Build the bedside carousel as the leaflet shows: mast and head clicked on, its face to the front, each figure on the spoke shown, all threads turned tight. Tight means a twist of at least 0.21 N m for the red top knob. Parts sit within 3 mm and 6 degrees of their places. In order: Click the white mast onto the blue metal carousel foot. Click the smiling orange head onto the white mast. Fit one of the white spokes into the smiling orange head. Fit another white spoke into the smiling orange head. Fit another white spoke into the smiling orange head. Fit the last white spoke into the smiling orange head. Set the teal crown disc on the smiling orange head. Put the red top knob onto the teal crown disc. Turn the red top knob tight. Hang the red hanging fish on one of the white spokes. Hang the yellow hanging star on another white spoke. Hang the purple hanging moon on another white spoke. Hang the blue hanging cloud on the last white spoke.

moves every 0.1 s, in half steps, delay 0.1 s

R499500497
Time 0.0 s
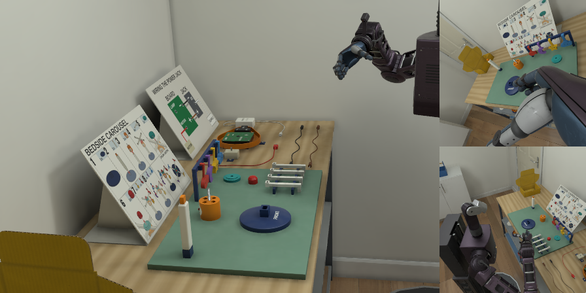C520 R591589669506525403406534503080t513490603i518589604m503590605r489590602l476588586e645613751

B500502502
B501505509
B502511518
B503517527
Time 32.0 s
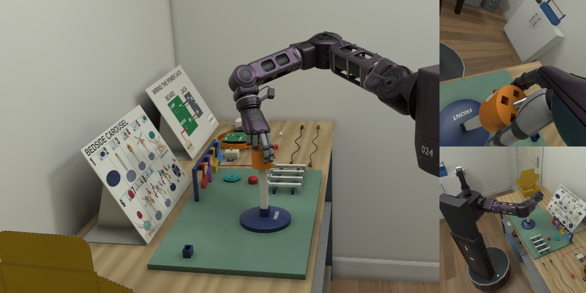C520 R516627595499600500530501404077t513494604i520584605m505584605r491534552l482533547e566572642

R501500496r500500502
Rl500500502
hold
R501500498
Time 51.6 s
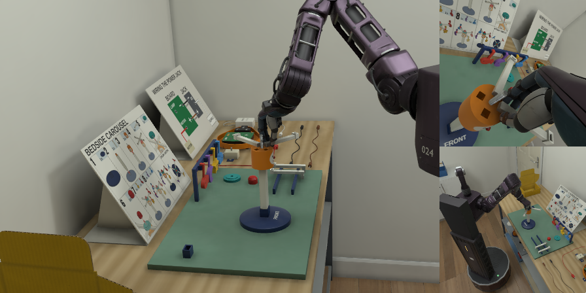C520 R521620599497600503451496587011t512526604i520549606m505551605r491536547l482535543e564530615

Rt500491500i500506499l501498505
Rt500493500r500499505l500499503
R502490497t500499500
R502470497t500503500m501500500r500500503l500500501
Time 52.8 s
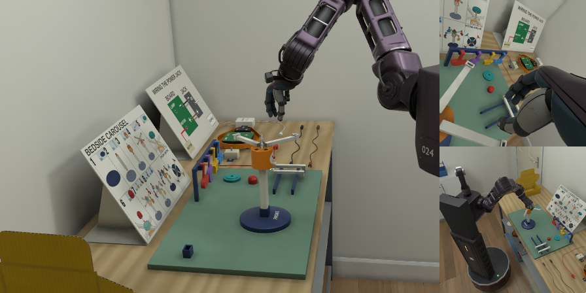C520 R528607613498600503463497593026t513520604i520559605m506559605r492534555l482533549e586527623

R541558600500534500500
R540566599501534498500
R536574594501532498500
R535580588500532500500
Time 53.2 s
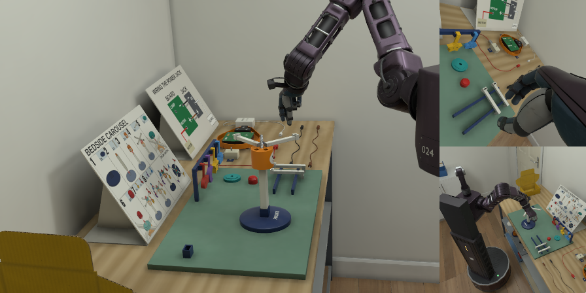C520 R538619637499600501487499599026t513520604i520559605m506559605r492534555l482533550e591532629

R534588583500532500500
R531594576500530500500
R526598566501526498500
R518600548501522498500
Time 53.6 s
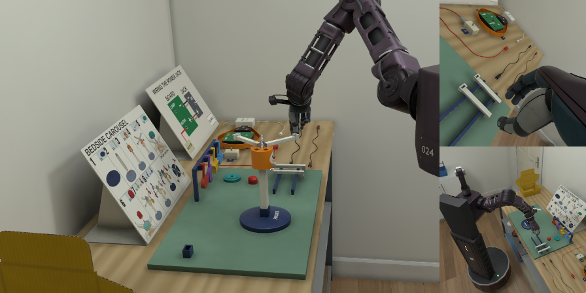C520 R545637655500600500510500600026t513520604i520559605m506559605r492534555l482533550e587541636

R512590529502516501500
R505572513502508501500
R503546502
R501520498
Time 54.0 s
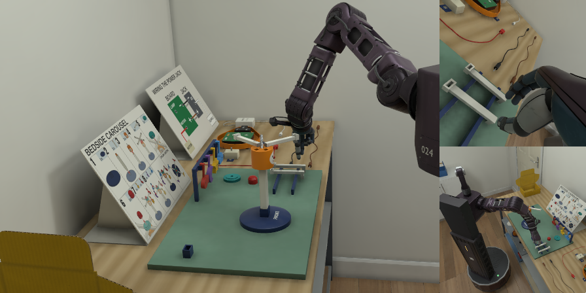C520 R548654662500600499521501598026t513520604i520559605m506559605r492534555l482533550e579554642

hold
hold
hold
R499516497
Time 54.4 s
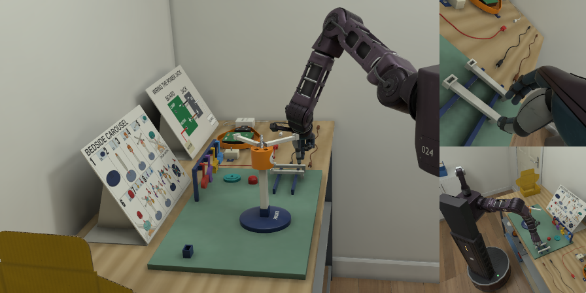C520 R548658663500600500521500598026t513520604i520559605m506559605r492534555l482533550e578556642

R499530497
R499536497
R500532500t500504500i500496500m500495500
R501528498
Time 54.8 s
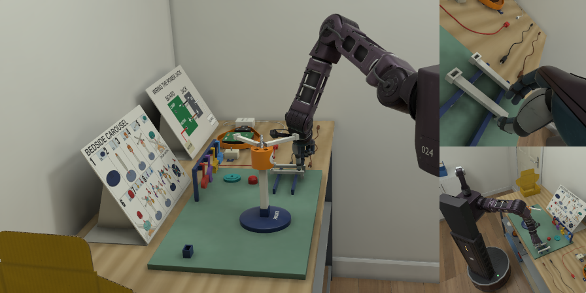C520 R548664663500600500521500598026t513520604i520559605m506558605r492534555l482533550e575560643

R499524497t500504500i500496500m500495500
R499514497t500504500i500496500m500495500
R501506498i500496500m500495500
Rt500503500i500496500m500495500
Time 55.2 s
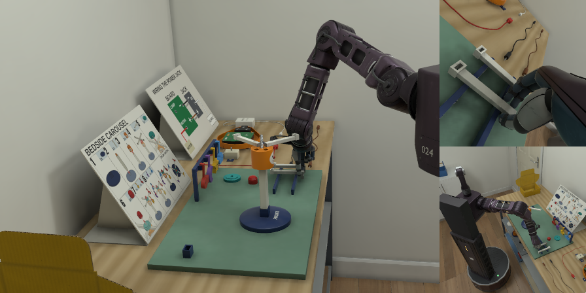C520 R548668663500600500521500598015t513525604i520553605m506551605r492534555l482533550e573564644

Rt500504500i500496500m500495500
Rt500502500i500495500m500495500
Rt500499500i500495500m499500500
Ri499495500
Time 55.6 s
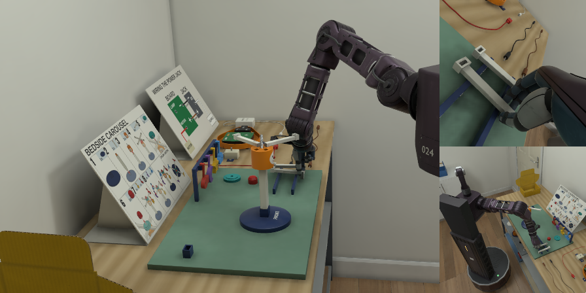C520 R548668663500600500521500598010t513526605i521549606m506547606r492534555l482533550e573564644

Rt500506498i499499499m500496498
Rt501513496i499497498m500493497r500500498l500500499
R499490494t502518494i499495497m500491496l500500498
R501470496i499494498r500500498
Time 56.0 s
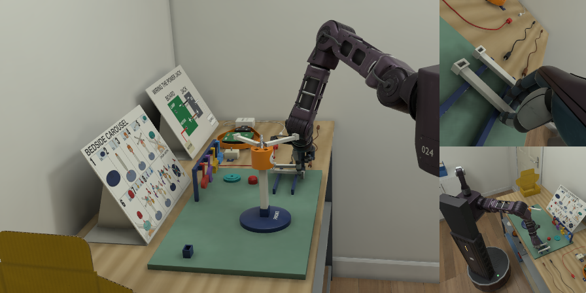C520 R548668663500600500521500598008t513527604i520548605m506547605r492534554l482533549e573564644

R495446497500498500500t501515495r500500498l501500498
R487430494500494500500m498491496r500500498l501500498
R472418484500490500500r500500498
R453406473500484500500r500500498l500500498
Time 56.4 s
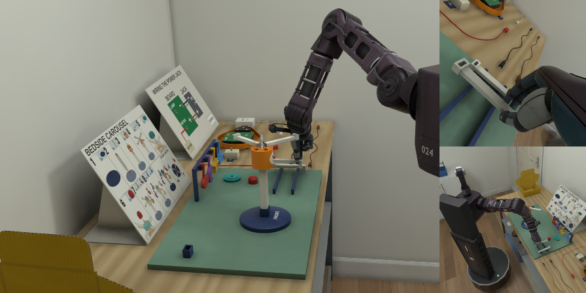C520 R547659662500600500519500598007t513528604i520548605m506547605r492534552l483533547e577557642

R438398463500478500500
R430398453500472500500m500492496r500500498l500500498
R428404442500470500500
R429408433500468500500r500501498l500501499
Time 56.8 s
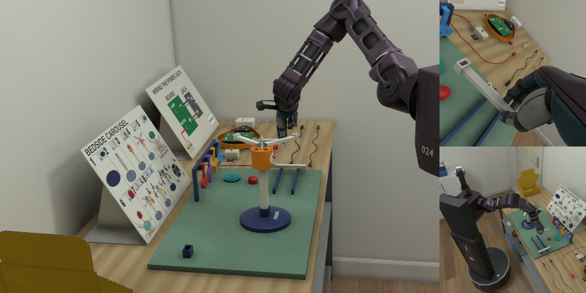C520 R533636654500600500502500600007t513528604i520548605m505546605r492534550l482533544e582546638

R432412425500468500500e493472478
R436416416500466500500e483460464
R442422408500466500500e481462463
R448426398500466500500r500501499l500501499
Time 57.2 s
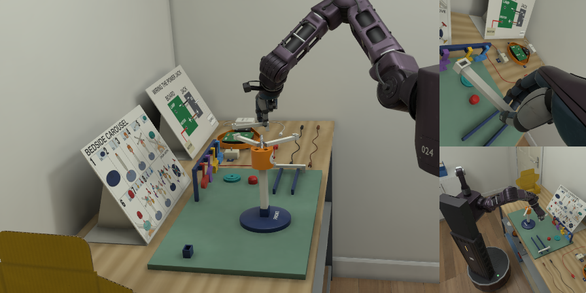C520 R519618639500600501478499598007t513528604i520548605m505546605r492535548l482534544e580539633

R457434392499468502500e481476468
R467444384499468502500e476470460
R479456377499470502500e473470458
R491474373499474502500e467476456
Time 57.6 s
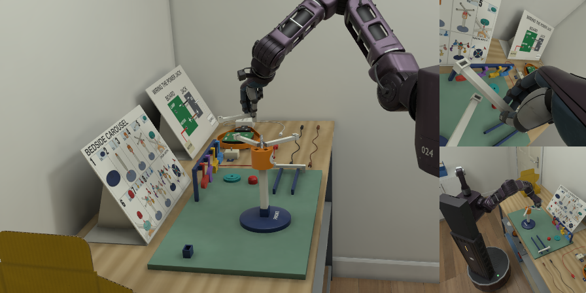C520 R511605616500600501456499590007t513528604i520548605m505546605r492536547l482535543e576532625

R500496385497478501500
R507518411498484499500
R509534441498488499500
R508544467497492501500
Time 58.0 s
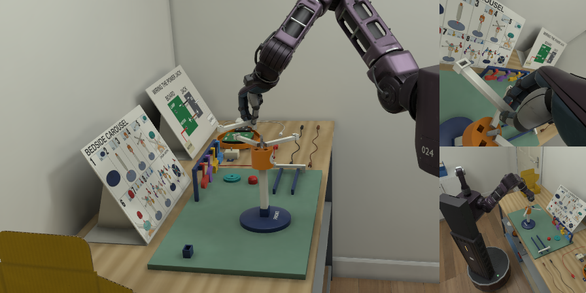C520 R510605595500600502444499583007t513528604i520548605m505546605r492536547l482535543e569528616

R506542484497496501500
R503538495
R502528497
hold
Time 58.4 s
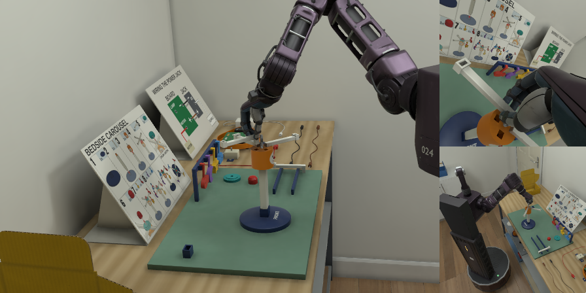C520 R511613592500600501441499581007t513528604i520548605m505546605r492536547l482535543e563531615

hold
hold
Rt500515496
R501500498502498501500
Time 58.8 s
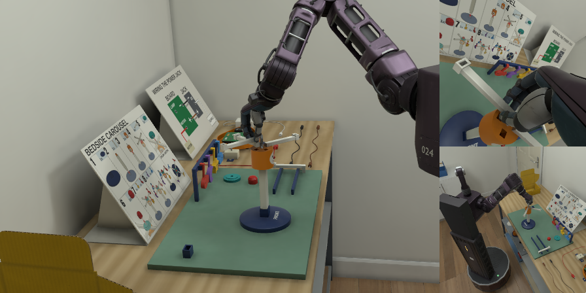C520 R511614592500600501441499581007t513528604i520548605m505546605r492536547l482535543e562531614

R501502498502496501500
R501502498502496501500
R501500498502496501500
R501500498502496501500
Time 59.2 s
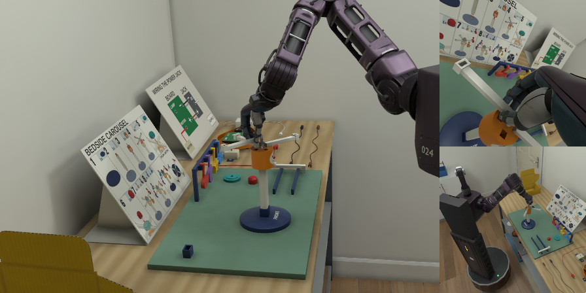C520 R511615592499600502440498580007t513528605i520548605m505546605r492536547l482535543e562531615

R501502498501496503500
R501502498501496503500
R501500498502496501500
R501500498
